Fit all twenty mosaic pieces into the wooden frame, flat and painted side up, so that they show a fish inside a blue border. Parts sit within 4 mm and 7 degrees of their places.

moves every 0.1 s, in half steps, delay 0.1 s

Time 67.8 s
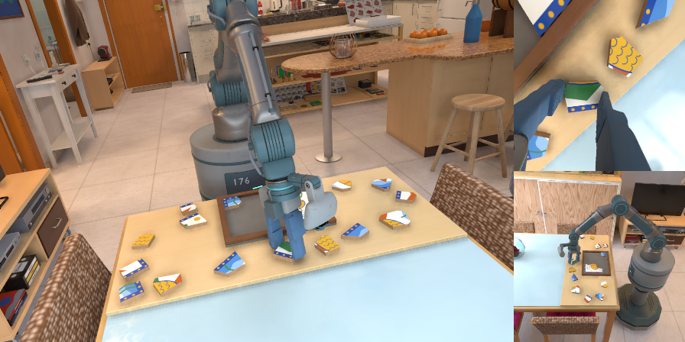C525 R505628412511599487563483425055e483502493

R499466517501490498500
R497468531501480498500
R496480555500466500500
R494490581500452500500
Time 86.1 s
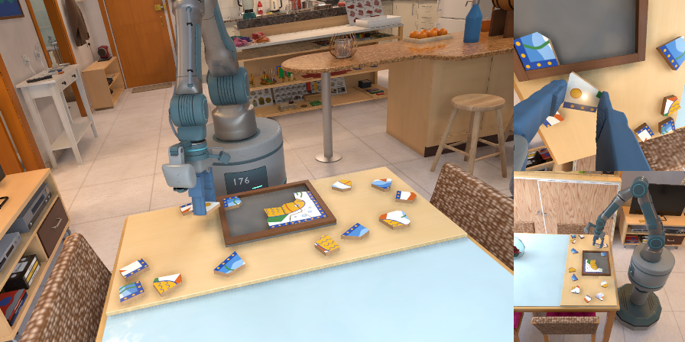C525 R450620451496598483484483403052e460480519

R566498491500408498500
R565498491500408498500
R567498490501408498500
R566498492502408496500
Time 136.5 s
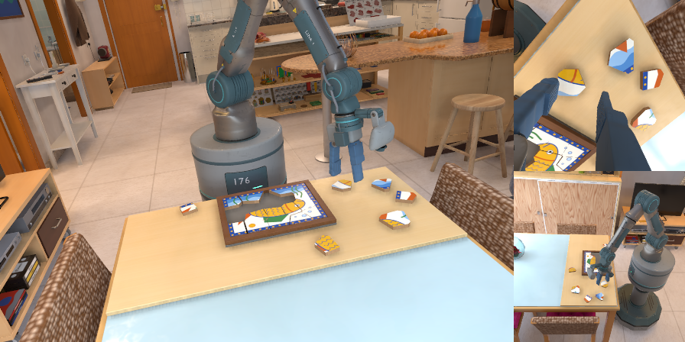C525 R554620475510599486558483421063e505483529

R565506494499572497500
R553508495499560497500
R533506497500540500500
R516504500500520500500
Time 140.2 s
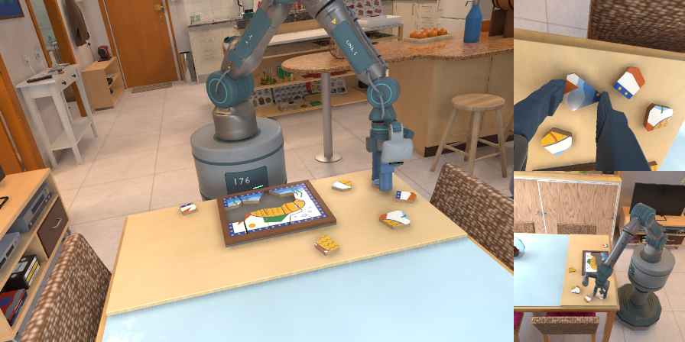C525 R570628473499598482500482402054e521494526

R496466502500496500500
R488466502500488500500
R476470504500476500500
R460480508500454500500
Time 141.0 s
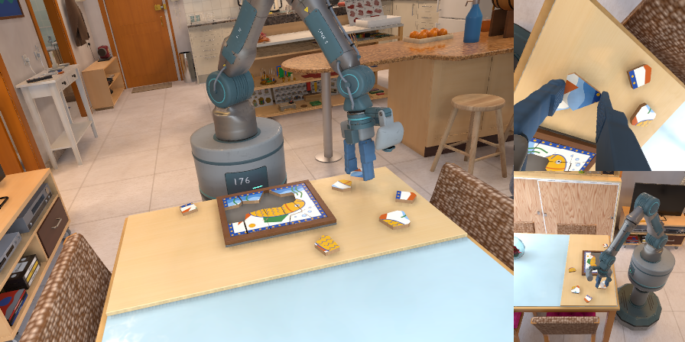C525 R557620475510598485552482416054e508484529

R436498510500424500500
R437498511500424500500
R433498511501422502500
R433496512501420502500
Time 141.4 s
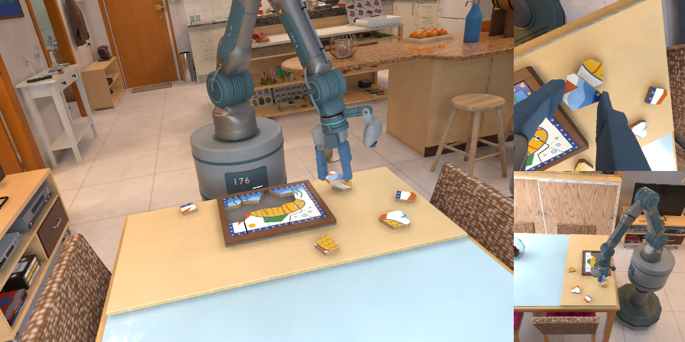C525 R543620477517598493589482458054e499480529

R430498512500416500500
R425498512500412500500
R423498512500410502500
R424498513500410502500
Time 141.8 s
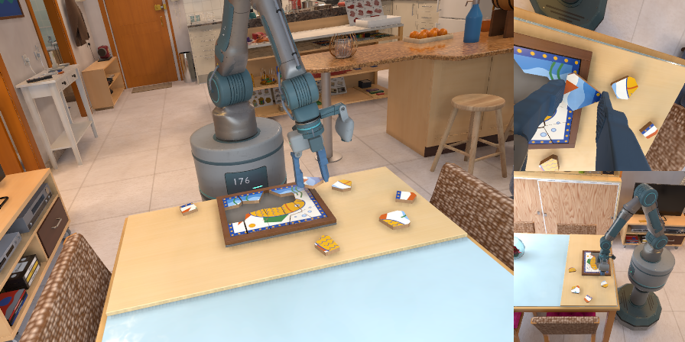C525 R528619480518598504596481520054e490478527

R425498513499410502500
R422498513499410502500
R422498513500408503500
R424500513500408503500
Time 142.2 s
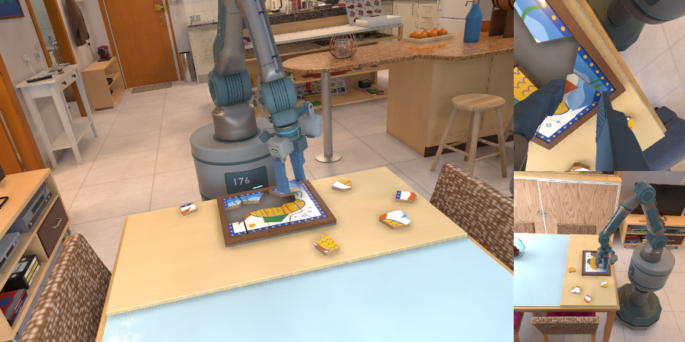C525 R511619482513598514562481576054e484478525

R426504512499410503500
R428508511499416503500
R438510508501428504500
R453510507500444504500
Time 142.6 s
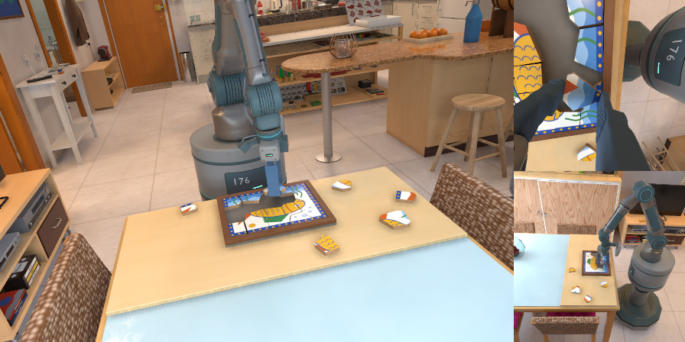C525 R496621485502598519504481598054e480478524

R470508506498464502500
R486504502498482502500
R494500501
R500500500500498502500
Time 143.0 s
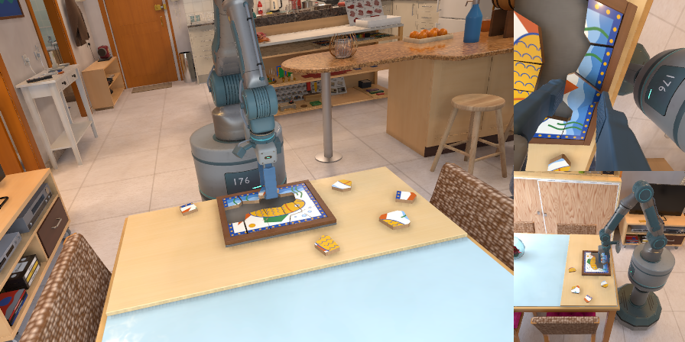C525 R490623485496598519482481596054e479478523

hold
R500498502
hold
R500502500498498498500
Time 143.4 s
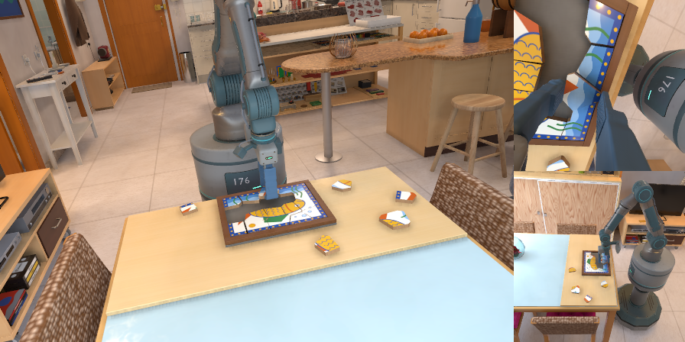C525 R490623486495598519481481596054e480478523

R500506500
R500508502
R500508502
R499508504
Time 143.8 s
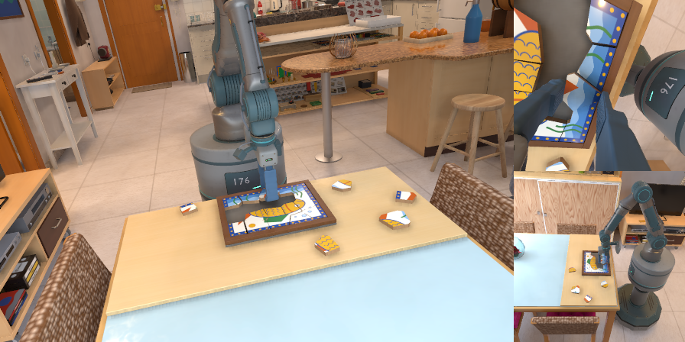C525 R490625485496598518480482596054e480479522

R499506506498500500510
hold
R499500504500500500505
hold
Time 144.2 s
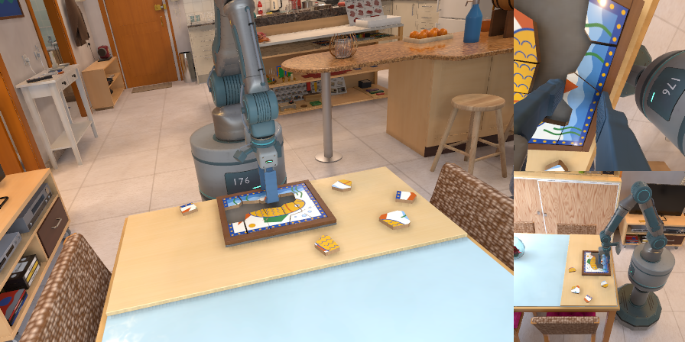C525 R490626486496598517480482596063e480479521

hold
hold
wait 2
R500492500
R500488502
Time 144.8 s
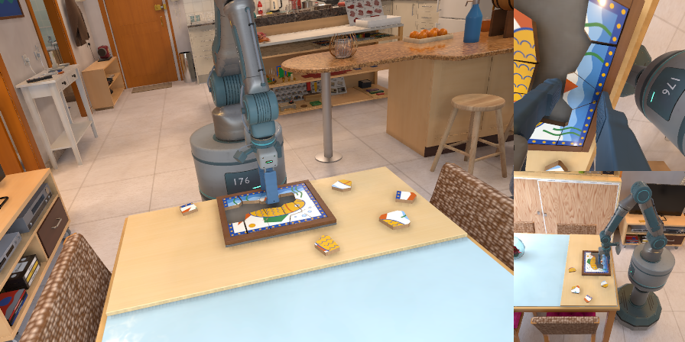C525 R490626486496598518480482596059e480480521

R500480502
R502476502500498500500
R514474501500490500500
R532478503500478500500
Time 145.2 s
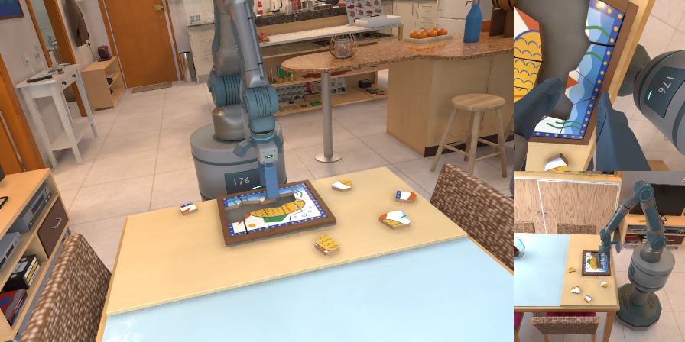C525 R491622486496598518479482596059e479478524

R559486504500460500500
R582492505500444500500
R598496506500434500500
R607500508501428498500
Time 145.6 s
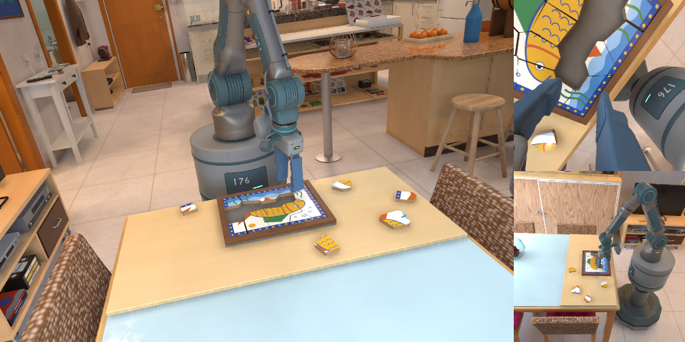C525 R505619486490598515448482583059e486478526

R607504508501426498500
R603506508501428499500
R588508505500440497500
R567510503501454497500
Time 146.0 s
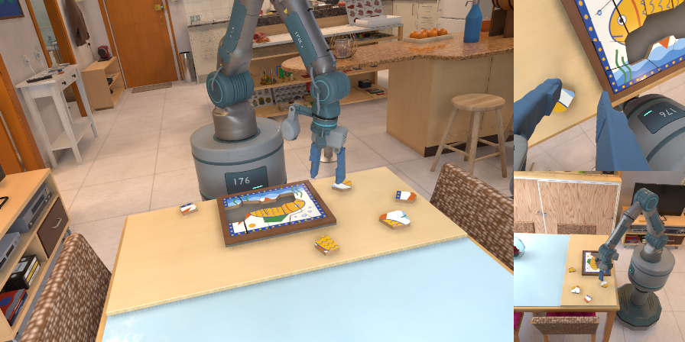C525 R529621488483598509412481544059e500481528

R538508502499472498500
R518504502499486498500
R506500500
hold
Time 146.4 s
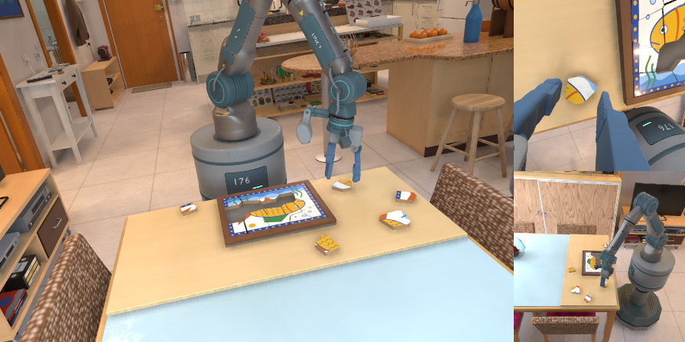C525 R536623488482598505406481527059e507484528

hold
hold
R497506503
R497516503
R499520502
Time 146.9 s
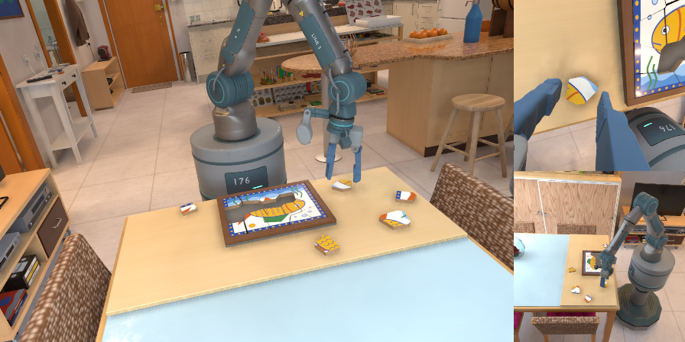C525 R537623488482598505406482527059e507484527

R499520502
R498514501
R498508501
R498502501
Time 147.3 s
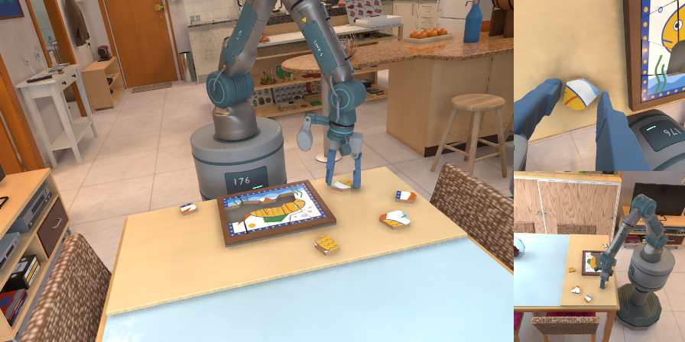C525 R537628488482598506406481527059e509487525

hold
R499498502499500498489
hold
hold
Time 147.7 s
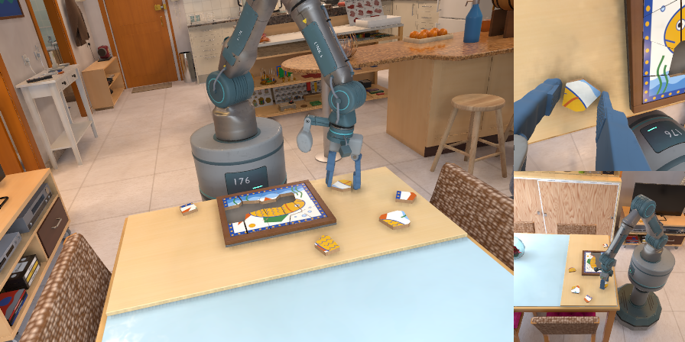C525 R537629488483598506405482527059e509487525

hold
R498498501
hold
R498498501500500500495
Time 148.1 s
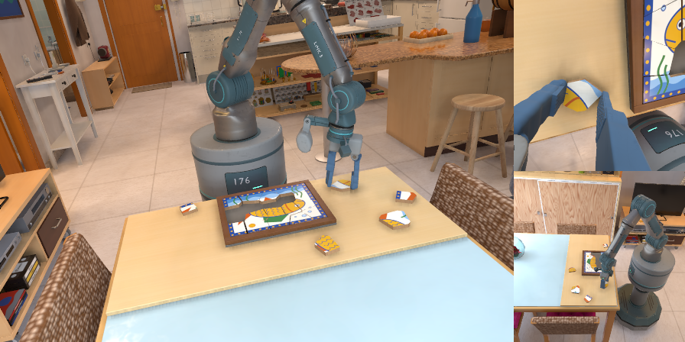C525 R537629488483598505405482527052e509487525

hold
hold
R498490501
R498482501
R499472502
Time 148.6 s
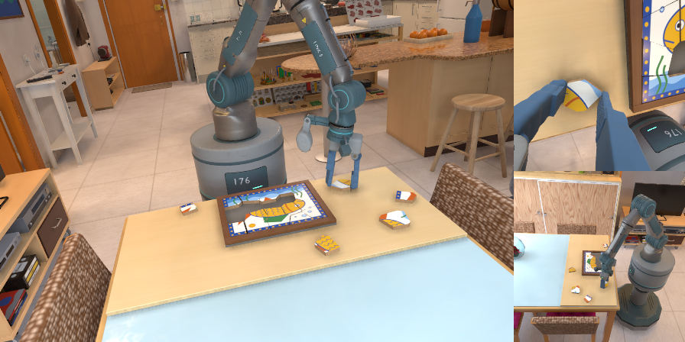C525 R537628488483598505405482527052e509487525

R496466501500504500500
R494466500500512500500
R487470498500526500500
R478480492500546500500
